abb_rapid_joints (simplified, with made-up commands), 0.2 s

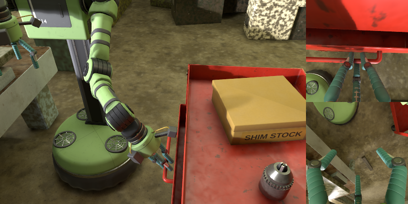R joints 101 7 -79 85 -80 102 -100, 439 39 945, 0 0 -100, 0 100 0, 102. L joints 47 -1 41 59 122 78 88, 542 502 676, -1 57 -82, 87 41 28, 19. Torso joints 589. Camera 1024 545 1304, -78 -13 -62, -14 99 -3
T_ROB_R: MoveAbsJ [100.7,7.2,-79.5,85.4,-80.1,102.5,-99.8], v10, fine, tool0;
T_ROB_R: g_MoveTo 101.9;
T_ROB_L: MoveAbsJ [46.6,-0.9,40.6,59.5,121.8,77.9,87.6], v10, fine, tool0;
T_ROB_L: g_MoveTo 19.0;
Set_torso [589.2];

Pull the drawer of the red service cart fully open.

T_ROB_R: MoveAbsJ [100.7,7.2,-79.5,85.3,-80.1,102.5,-99.9], v10, fine, tool0;
T_ROB_L: MoveAbsJ [44.0,0.9,33.3,60.3,127.6,81.4,90.7], v150, fine, tool0;
T_ROB_L: g_MoveTo 0.0;
